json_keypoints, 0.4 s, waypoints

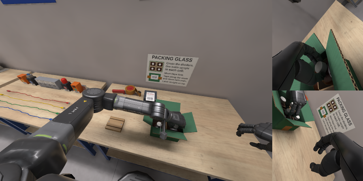R 342 -402 251, 33 -7 -94, 71 67 20, 31, tips 15 23 125, 24 69 125, 6 70 125, -10 40 66, -21 40 59. L 407 -151 134, 27 -15 -95, -11 98 -18, 25, tips 15 -24 125, 24 -63 125, 6 -64 125, -10 -43 56, -22 -42 51. Base. Head 13 40. Camera 75 17 656, 74 18 -64, 23 -97 0
{"right": {"points": [302.3, -394.1, 363.9, 323.7, -419.4, 245.8, 360.1, -384.9, 256.1], "thumb": [14.6, 23.4, 124.5], "index": [23.9, 69.4, 125.1], "middle": [5.8, 69.6, 125.0], "ring": [-9.8, 40.0, 66.2], "little": [-21.1, 39.6, 59.2]}, "left": {"points": [374.3, -133.6, 247.8, 404.3, -129.4, 129.6, 409.3, -173.0, 137.7], "thumb": [15.3, -24.3, 124.6], "index": [24.4, -63.4, 125.4], "middle": [6.4, -64.2, 125.0], "ring": [-10.2, -42.7, 56.2], "little": [-21.8, -41.8, 51.4]}, "base": [0.0, 0.0, 0.000], "head": [0.233, 0.697]}

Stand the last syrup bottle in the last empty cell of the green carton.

{"right": {"points": [302.0, -393.8, 364.4, 323.5, -419.4, 246.4, 359.9, -384.9, 256.6], "thumb": [14.7, 23.5, 124.5], "index": [23.8, 69.5, 125.9], "middle": [5.8, 69.7, 124.9], "ring": [-9.8, 39.9, 66.2], "little": [-20.9, 39.6, 59.2]}, "left": {"points": [373.2, -132.8, 229.3, 404.3, -136.0, 112.5, 407.6, -165.2, 118.0], "thumb": [16.7, -47.2, 117.7], "index": [22.5, -52.7, 121.8], "middle": [5.5, -54.6, 121.2], "ring": [-10.5, -42.2, 55.8], "little": [-21.4, -41.8, 51.4]}, "head": [0.232, 0.696]}
